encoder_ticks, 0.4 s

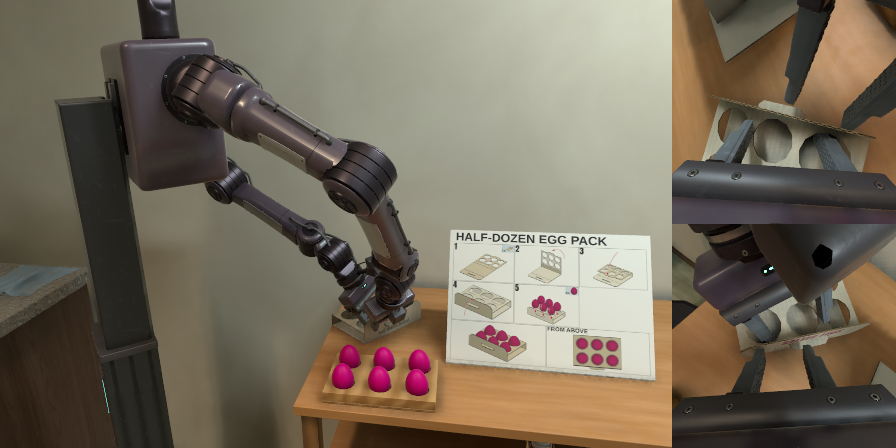R joints 50 52 -102 84 -14 8 21, 445 -171 56, 24 58 -78, 96 -4 26, 44. L joints 28 4 -76 61 -5 -40 8, 475 -124 31, 47 -30 -83, -87 -31 -38, 73. Torso joints 918. Base. Camera -199 -1147 677, 45 84 -31, 87 -49 -5
2619,2644,882,3000,1885,2142,2285,44,2370,2090,1186,2746,1989,1589,2143,73,918,0,0,2048

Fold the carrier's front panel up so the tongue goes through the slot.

2615,2635,885,3003,1889,2136,2291,45,2368,2084,1159,2731,2036,1596,2139,74,918,0,0,2048
